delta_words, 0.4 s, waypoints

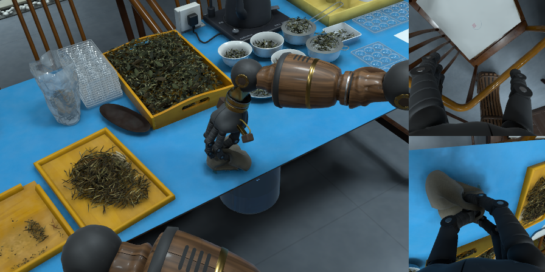R -28 861 926, -34 94 -6, -82 -33 -48, 0, tips 0 -2 143, 23 -11 139, 0 15 149, -23 -11 139. L -173 733 360, 0 100 0, 25 0 97, 126, tips 0 76 145, 23 -74 147, 0 -74 147, -23 -74 147. Camera 908, -5 66 75, 100 7 0

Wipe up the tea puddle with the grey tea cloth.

R right 4 down 2 near 1 tipaway 0t500526481i500499499m500471488r500498499 L right 0
